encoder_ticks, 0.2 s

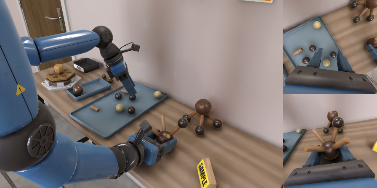R joints -35 -3 48 37 33 154, 460 -37 829, 93 25 -29, 26 -97 0, 58. L joints 5 -6 96 13 -70 149, 477 201 903, 35 -19 -92, -41 -91 3, 49. Torso joints 845. Base. Camera 116 -488 1327, 44 75 -50, 85 -52 -4
1645,2012,2592,2470,2429,3800,58,2102,1985,3135,2198,1249,3747,49,845,0,0,2048

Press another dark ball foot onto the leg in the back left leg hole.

1647,2013,2589,2469,2425,3802,48,2219,1950,3130,2250,1328,3654,49,845,0,0,2048
